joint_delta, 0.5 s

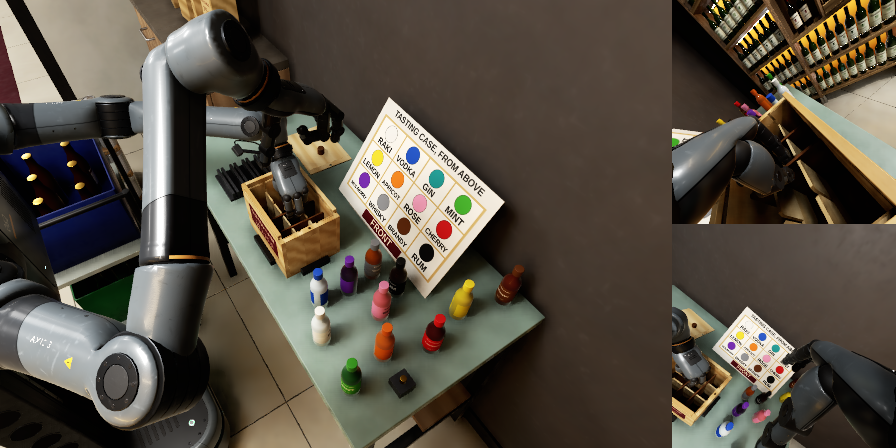R joints 74 77 -32 114 81 -97 51, 558 -236 472, 0 0 -100, 100 0 0, 96, tips 17 -13 122, 29 106 123, 6 107 125, -13 40 67. L joints 63 25 -52 70 94 -68 -52, 615 -52 107, 0 -7 -100, 10 99 -7, 0, tips 17 -39 123, 24 -53 125, 6 -53 124, -14 -43 56. Torso joints 656. Base. Camera 314 -705 911, 35 53 -77, 83 -56 -1

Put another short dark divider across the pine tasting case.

R500500500500501499500500t500500500r500500500 L501500500500500498502505t500503500i500496500m500497500r500500500 B500500500
